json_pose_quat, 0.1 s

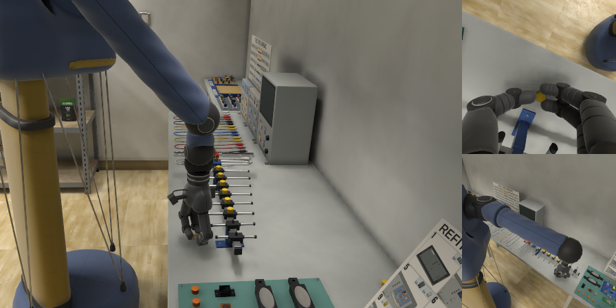R 39 -819 24, -1 0 -100, 25 97 0, 6, tips 0 -16 158, 15 10 160, -15 14 160. Base. Camera -588 -1599 676, 64 67 -37, 74 -67 6
{"arm": {"position": [0.039, -0.819, 0.024], "rotation": [0.003, -0.126, -0.992, 0.001], "gripper": 0.006, "thumb": [0.000, -0.016, 0.158], "index": [0.015, 0.010, 0.160], "middle": [-0.015, 0.014, 0.160]}, "base": [0.000, 0.000, 0.000]}

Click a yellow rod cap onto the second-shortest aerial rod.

{"arm": {"position": [0.040, -0.819, 0.064], "rotation": [0.002, -0.104, -0.995, -0.004], "gripper": 0.003, "thumb": [0.000, -0.014, 0.157], "index": [0.015, 0.009, 0.159], "middle": [-0.015, 0.012, 0.159]}}
